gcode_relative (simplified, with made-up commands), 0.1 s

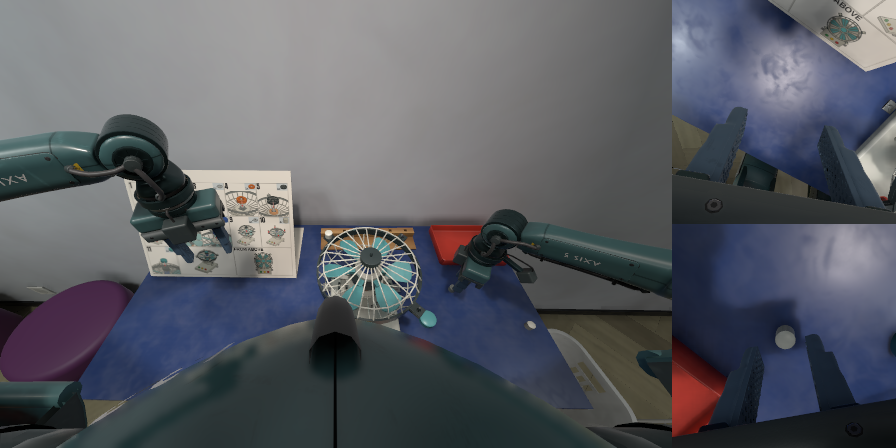R 388 -325 851, 0 0 -100, -86 52 0, 35. L 354 240 1040, -1 0 -100, 32 -95 -1, 57. Base. Head 0 48. Camera 108 0 1387, 67 0 -74, 0 -100 0

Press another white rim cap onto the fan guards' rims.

T1 G91 G1 X0.0 Y0.7 Z-9.8 A0.5 B0.5 C0.0 S34.5
